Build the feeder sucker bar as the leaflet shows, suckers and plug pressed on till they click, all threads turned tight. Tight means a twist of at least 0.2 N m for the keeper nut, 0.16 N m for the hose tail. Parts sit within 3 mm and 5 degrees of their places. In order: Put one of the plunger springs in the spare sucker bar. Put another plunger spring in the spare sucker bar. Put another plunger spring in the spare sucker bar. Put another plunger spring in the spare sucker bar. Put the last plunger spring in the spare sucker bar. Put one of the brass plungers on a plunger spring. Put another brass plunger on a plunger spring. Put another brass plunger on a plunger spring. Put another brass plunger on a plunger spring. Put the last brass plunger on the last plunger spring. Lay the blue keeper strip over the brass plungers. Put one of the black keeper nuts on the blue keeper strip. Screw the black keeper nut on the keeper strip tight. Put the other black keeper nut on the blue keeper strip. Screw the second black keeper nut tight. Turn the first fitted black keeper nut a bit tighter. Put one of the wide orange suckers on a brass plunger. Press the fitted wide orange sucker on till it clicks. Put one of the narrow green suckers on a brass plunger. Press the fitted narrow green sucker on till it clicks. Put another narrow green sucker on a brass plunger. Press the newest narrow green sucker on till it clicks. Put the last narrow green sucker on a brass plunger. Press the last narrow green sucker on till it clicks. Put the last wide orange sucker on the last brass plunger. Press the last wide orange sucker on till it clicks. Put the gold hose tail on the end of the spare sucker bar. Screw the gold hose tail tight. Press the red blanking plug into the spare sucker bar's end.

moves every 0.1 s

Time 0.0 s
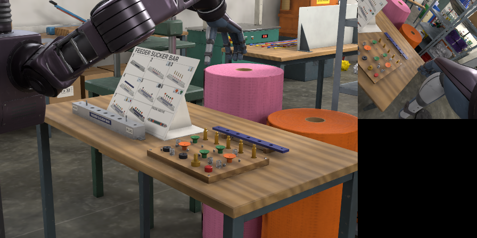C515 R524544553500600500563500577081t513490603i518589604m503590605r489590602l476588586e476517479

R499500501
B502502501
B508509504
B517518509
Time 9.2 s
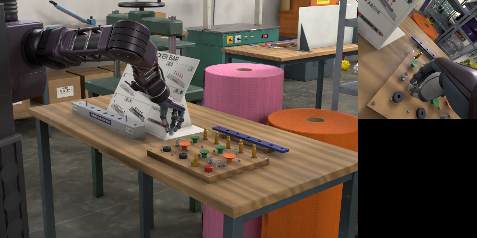C515 R494611638498600498579503561007t513528604i520547606m505549605r492535549l482534544e470536562

R486497556498496502500
R479498554498495502500
R472498552497495502500
R469498550497494502500
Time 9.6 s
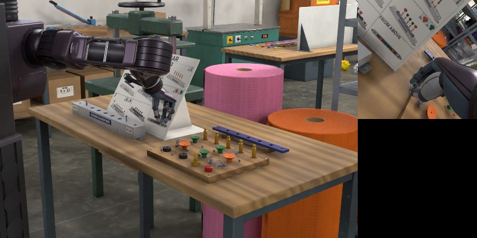C515 R486611656496600495575507566007t513528604i520547606m505549605r492535549l482534544e484547579

R467498548498494503500
R467499547498494503500
R467499544498495503500e512512558
R468499541497495502500e510495559
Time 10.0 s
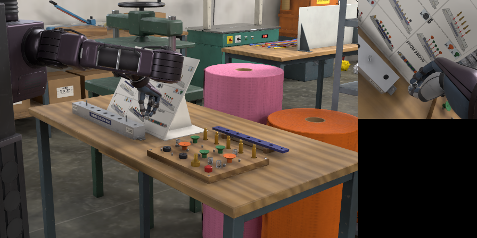C515 R472610677492599490569513571007t513528604i520547606m505549605r492535549l482534544e491557602

R468497539497495502500e506484559
R465498541497494502500e500483563
R463498544497494503500e494481566
R462498544497494503500i498495498r500501499e489478564
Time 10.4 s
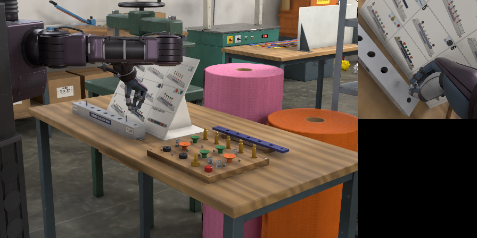C515 R458610694490598485562518576007t513528604i520547606m505549605r492535549l482534544e491550627

R462498543497494503500
R461498543498494503500
R461499544498495503500
R462498544498495502500
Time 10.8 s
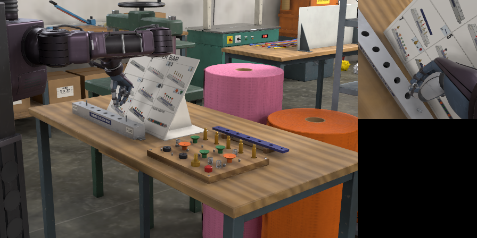C515 R443609711487597480556524580007t513528604i519547606m505549605r492535548l482534544e483547650

R462498544498495502500
R462498543498495502500
R462498543499496502500
R462498544499496502500
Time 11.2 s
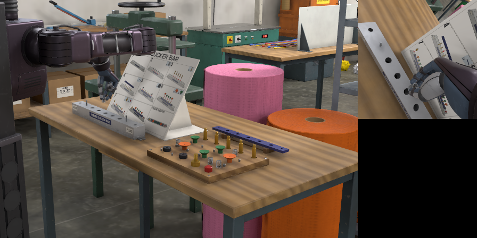C515 R428608729486596476550528582007t513528604i519547606m505549605r492535548l482534544e470549668

R464502543
R467508541
R476516531
R487521517
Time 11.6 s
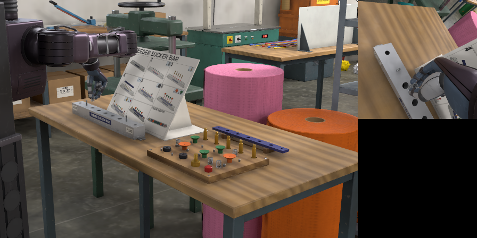C515 R416613744485596475548529583007t513528604i519547606m505549605r492535548l482534544e454553681

R497519505501500500500e487479509
R501510500t500507498e494473506
hold
R499500499
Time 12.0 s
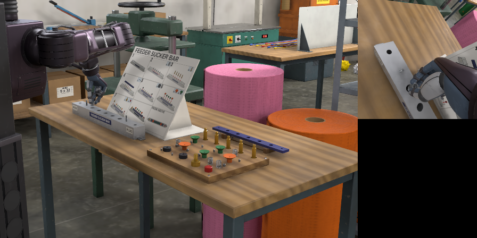C515 R416616744485596475548529583007t512528604i519547606m505549605r492535548l482534544e451548683

hold
hold
hold
R499499499
R499499498
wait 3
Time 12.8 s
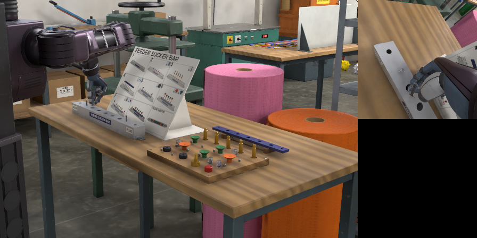C515 R416616744485596475548529583007t512528604i519547606m505549605r492535548l482534544e451547683

R498502499
R497504498
R497504499
R499502501
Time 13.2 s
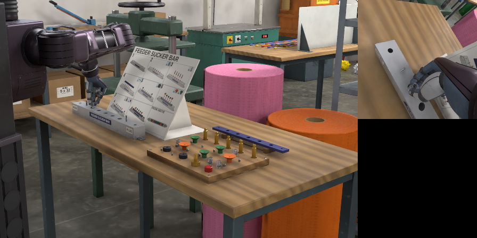C515 R416618744485596475548529583007t512528604i519547606m505549605r492535548l482534544e451548683

R500501503
R501501503501500499500
R499501500507500496500
R497501496513500492500
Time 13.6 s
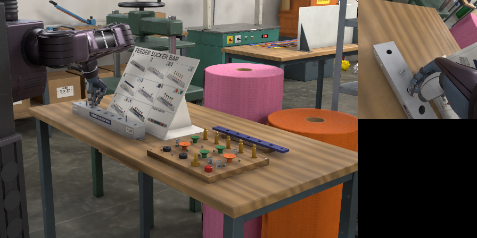C515 R416619745489598481549522584007t512528604i519547606m505549605r492535548l482534544e450549683

R496502493517500490500
R496503493517500490500
R497503495512500494500
R498501498505500497500
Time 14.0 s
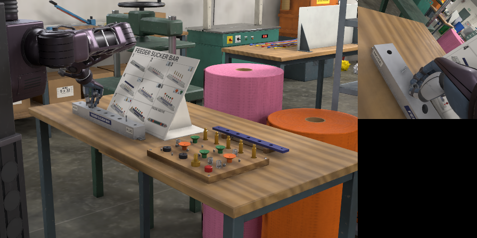C515 R415620743499600500550500587007t512528604i519547606m505549605r492535548l482534544e452548682

hold
hold
Rt500506499i500497499m500497499
Rt500502500i500499500m500499500
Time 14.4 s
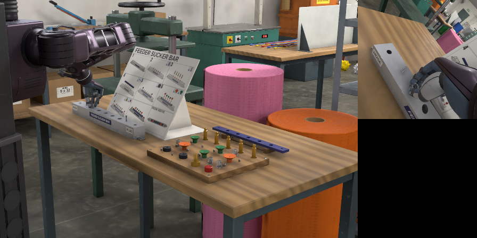C515 R415620743500600500550500586008t512527605i520547606m505549605r492535548l482534544e451548683

Rt500499500i500501500m500501500
Rt500497500i500503500m500503500
Rt500495500i500505500m500505500
Rt501493500i500511500m500508500r500499503l500499502
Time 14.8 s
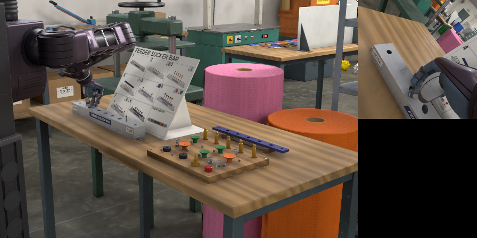C515 R415620743500600500550500586016t512524605i520551606m505553605r492535548l482534544e451548683

Rt501497500i500508500m500505500l501498503
Rl500499505
Rm501500500r500498503
hold
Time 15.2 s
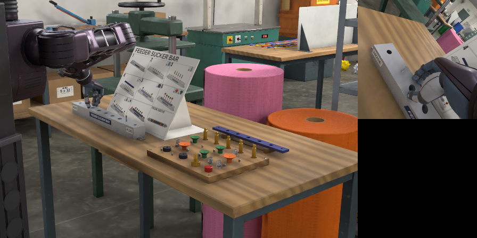C515 R415620743500600500550500586023t513521605i520557606m505557605r492534551l482533548e451548683

R499498499r500499503
R499488499l501500501
R501478496e503482498
R510475482500502500500r500501501e515477490
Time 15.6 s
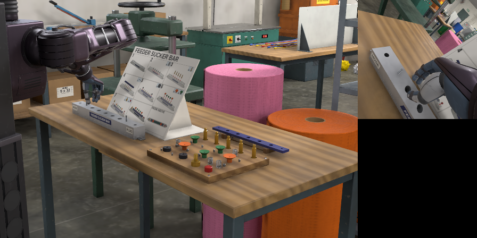C515 R416614742500600500550500586023t513522605i520557606m506557605r492533554l482533550e452545682

R520479466500504500500e527477481
R528488455500506500500r500501501e527473478
R531495452500508500500e522469478
R533500452499509500500e524475475
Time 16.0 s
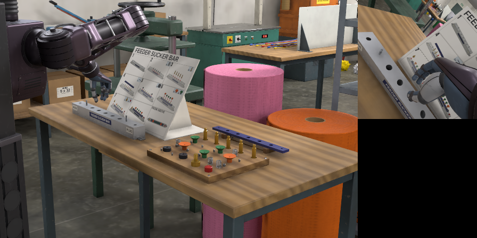C515 R427610725500600501558499581023t513522605i520557606m506557605r492534555l482533550e462534674

R535501454499510500500e527487472
R537502455499510500500e530495468
R539501455499511500500e531498464
R539501457499511499500e529500462
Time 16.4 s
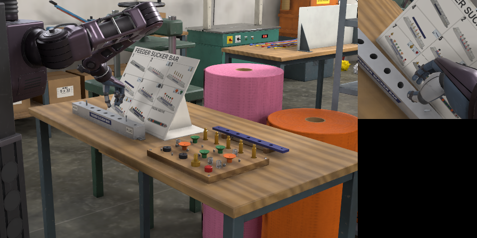C515 R443610707499600500569500572023t513522605i520557606m506557605r492534555l482533550e474531661

R540501458500511499500e528500458
R539501459500511499500e526501455
R540501460499512500500e524502452
R540501461499511500500
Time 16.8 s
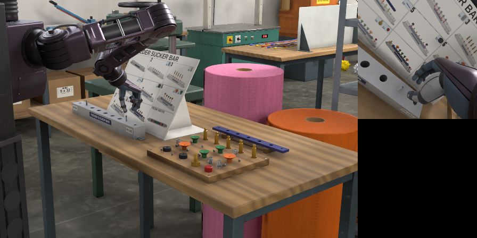C515 R459611691499600500579500561023t513522605i520557606m506557605r492534555l482533550e485531643

R541501461499511500500
R541501460500511499500
R541501460500511499500
R540501461500510500500e505524427
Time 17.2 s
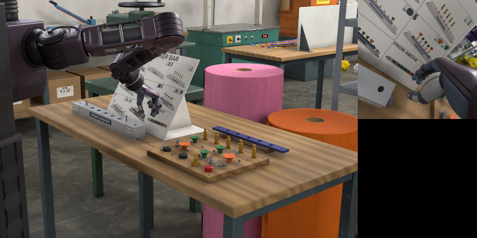C515 R476612675500600501588500548023t513522605i520557606m506557605r492534555l482533550e491535618

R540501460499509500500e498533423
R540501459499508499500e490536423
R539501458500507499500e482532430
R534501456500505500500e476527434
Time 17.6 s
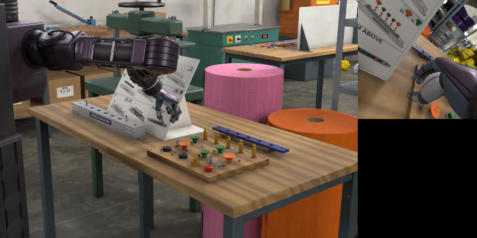C515 R492612658499600500592500539023t513522605i520557606m506557605r492534555l482533550e488548588

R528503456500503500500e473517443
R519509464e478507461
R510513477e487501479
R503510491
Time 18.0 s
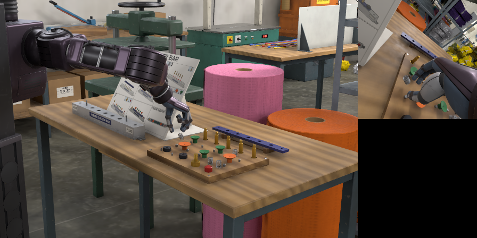C515 R499616645499600500593501538023t513522605i520557606m506557605r492534555l482533550e479552571

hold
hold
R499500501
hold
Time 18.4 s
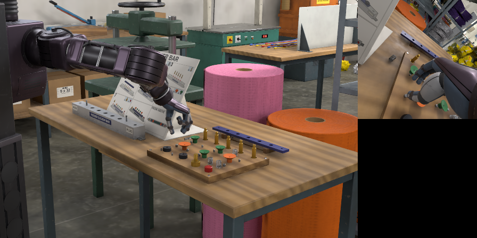C515 R499616645500600500593500537023t513522605i520557606m506557605r492534555l482533550e479552571

hold
hold
R500494507
R502490515500498499500
R505494528500492499500
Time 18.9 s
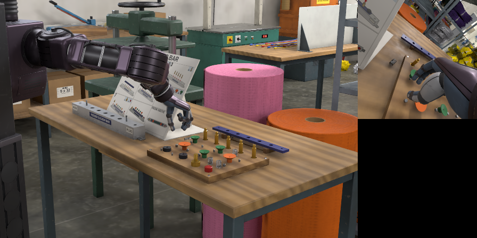C515 R500614649500600500592500539023t513522605i520557606m506557605r492534555l482533550e480552573

R507502539500487500500
R508510545500485500500
R508514543500486500500
R505516531500491500500
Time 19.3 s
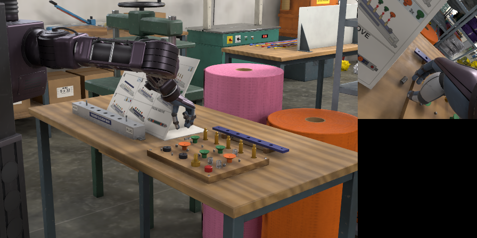C515 R503618666500600500583500556023t513522605i520557606m506557605r492534555l482533550e487550587

R502515518500495500500
R500509508
hold
R499500500
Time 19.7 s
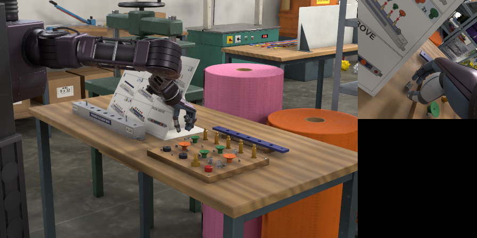C515 R504622669500600500581500558023t513522605i520557606m506557605r492534555l482533550e489550593

hold
hold
Rt500499500i500501500
Rt500492501i499509501m499493495
Rt500481501i497521501m499484481
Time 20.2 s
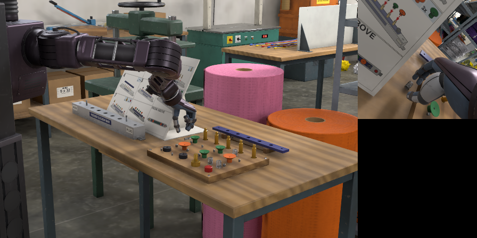C515 R504622669500600500581500558025t512520605i520560606m505555604r492534555l482533550e489550593

Rt500473500i495527499m499482469
Rt500475498i495522497m499489467
Rm500495477
hold
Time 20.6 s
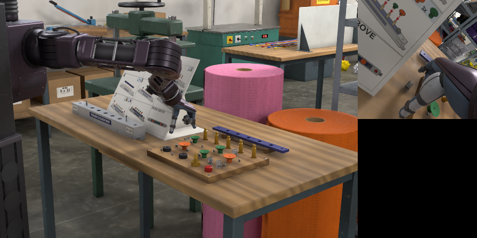C515 R504622669500600500581500558060t513491604i514588604m504537566r492534555l482533550e489550592

Ri498501499m501499495
hold
Rt500515501i499489501
Rt500517502i500487501
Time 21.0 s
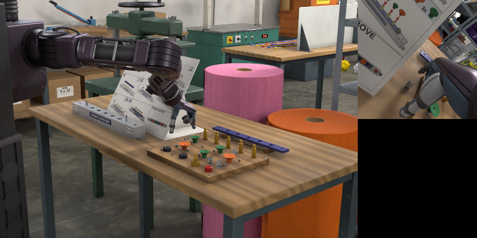C515 R504622669500600500581500558055t512492604i513585605m505537563r492534555l482533550e489550592

Rt500515501
Rt500511500i500490500
Rt500511500i500490500
Rt500512500i500490500
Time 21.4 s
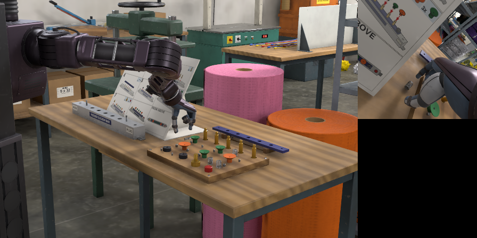C515 R504622669500600500581500558027t513512605i513567606m505537563r492534555l482533550e489550592

Rt500505500
Rt500504499i500495499m500500499r500500499l500500499
Rt500502500i500496500r499500500l500499500
Rt500503499i500495499
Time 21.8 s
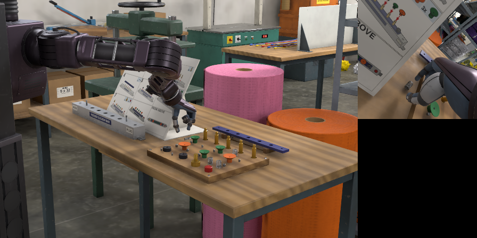C515 R504622669500600500581500558019t513518604i513561605m505537562r492534555l482533550e489550592

Rt500501500i500498500r500500501l500500501
Rt500504499i500496499r501500500l500501500
Rt500499500i500501500m500500501
Rt500499500
Rr499500500
Rl500499500
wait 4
R500499501
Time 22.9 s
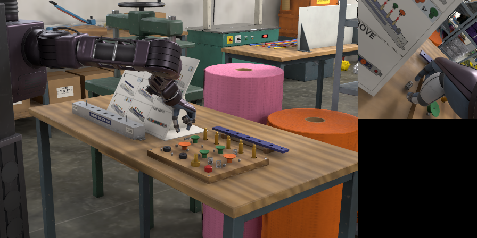C515 R504622669500600500581500558017t513519604i513560605m505536563r491534555l482532550e489550592

hold
hold
R499500501
hold
R500500500500501500500
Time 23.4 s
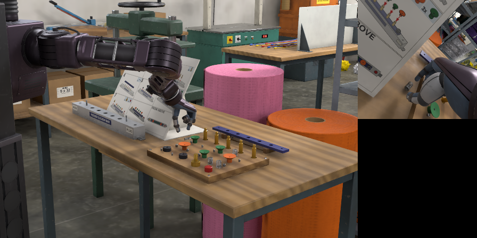C515 R504622669500600500581500558017t513519604i513560605m505536563r491534555l482532550e489550593

R503500501501503500500
R506500502503507501500
R507501503504512502500
R505502502505516503500
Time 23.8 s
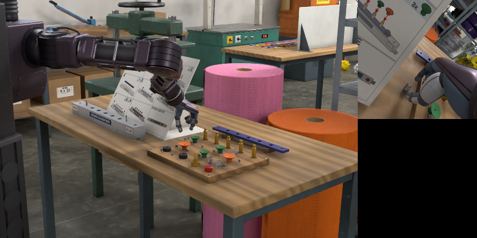C515 R506622670498600504588500548017t513519604i513560605m505536563r491534555l482532550e489550594

R504505502505515503500
R504507502504511502500
R503506501
hold
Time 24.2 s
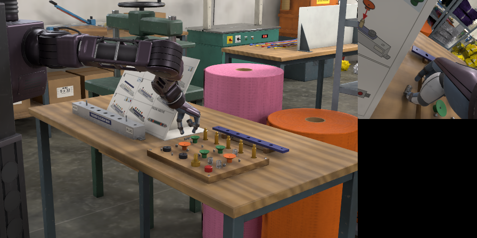C515 R508625670496600509593500536017t513519604i513560605m505536563r491534555l482532550e490551596

hold
hold
R499504500
R499509500
R499513500
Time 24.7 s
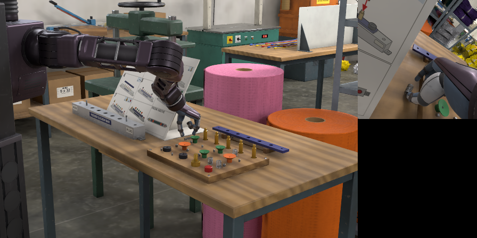C515 R508627670496600509593500536017t513519604i513560605m505536563r491534555l482532550e490552597

R499513500e502500507
R500511500
R500508501
R499505500
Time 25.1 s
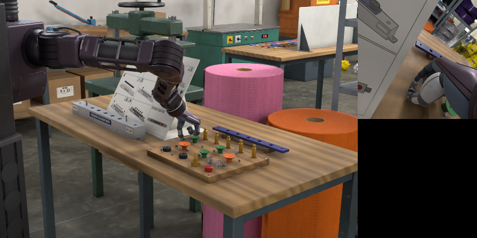C515 R508631670496600509593500537017t513519604i513560605m505536563r491534555l482532550e491552599

hold
Rt500501500
Rt500505499i500496499m500500499r500500499l500500499
Rt500507499i500494499m500500497r500500497l501500498
hold
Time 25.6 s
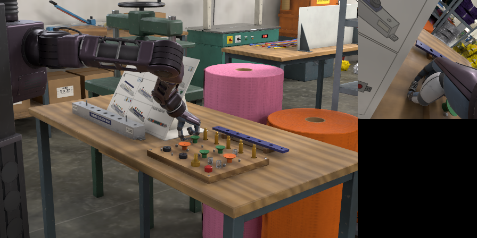C515 R508631670496600509593500536012t513522604i513557604m505536561r491534554l482533549e491552600

Rt500505500i500496500m500500497l501501498
Ri500497500m500500497r500500498l501500498
Rt500503500i500496500r500500498
Rt500504499i500496499m500500497r500500498l500500498
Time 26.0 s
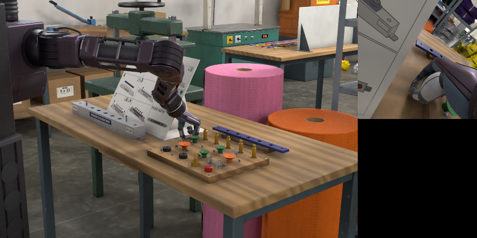C515 R508631670496600509593500536005t513527604i513553604m505536558r491533552l483533547e491552600

Ri500496499r500500498
R498497500t501504499i501496499m500500498r500501498
R497493499m500501498l500501499
R491490496
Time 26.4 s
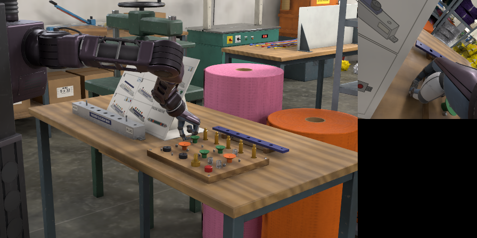C515 R508630670496600509593500537003t513528603i514551604m506537555r492534549l482533545e491552599

R482490490t500504499r500501499l500501499
R472491484
R464494479r500501499
R461498478
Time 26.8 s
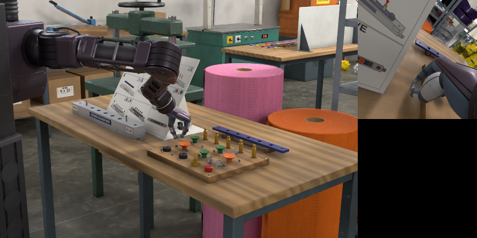C515 R498627664497600509593500536004t513528603i514551604m506537554r492535549l482534544e489552592

R462503478
R468507482
R477509488
R487509494
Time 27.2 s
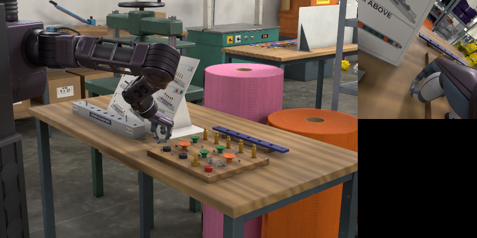C515 R485629657497600509593500536004t513528603i514551604m506537554r492535548l482534544e488553589

R495508498
R498505500
hold
hold
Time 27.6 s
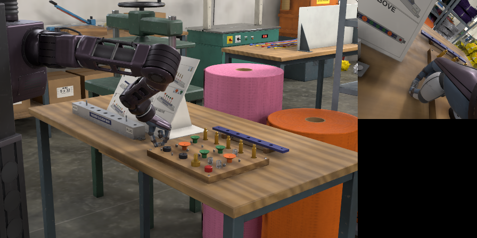C515 R484631656496600509593500537004t513528603i514551604m506537554r492535548l482534544e488554590

hold
Rt500502500i500498500
Rt500501500i500499500
Rt500498500i500502500
Rt500496500i500504500
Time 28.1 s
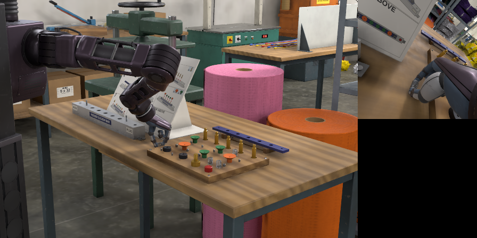C515 R484631656496600509593500537005t513527604i514552604m506537554r492535548l482534544e488554590

hold
Rt500496500m500500501r500500501l500500501
Rt500496500i500503500m500499504r500499504l500499502
Rt500496501i499503501m500499506l501498503
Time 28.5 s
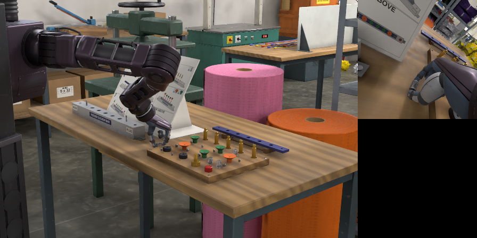C515 R484631656496600509593500537012t513522604i514556604m506537556r492535551l482534546e488554590

R499496500t500497501i499503501m500499506r500500503
R499489500m500500504r500500503l501499502
R499483500t500499500i500501500r500500502
R499481501m500501502l500500501
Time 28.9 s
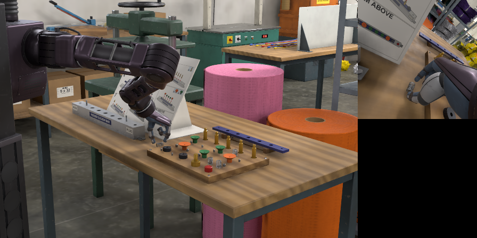C515 R484627656496600509593500536015t512520604i513559605m506536561r492534554l483532548e487553588

R500485501r500500501l500500501
Rr500500501l500500501
R499498500l500500501
Rr500500501
hold
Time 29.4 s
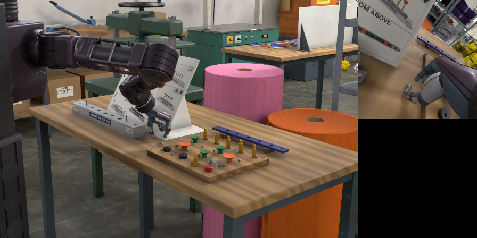C515 R484624656496600509593500537016t512519604i513560605m506537563r492534555l482532549e487552586

R499500501500500499500i500499500l500501501
R499500501498495495500t500505499i500495499m500500499r500500499l500501500
R498499501496488491500t501500500i500499500m500499500r500499500l500500501
R498499501495485488500t500504499i500496499m500500499l501500500
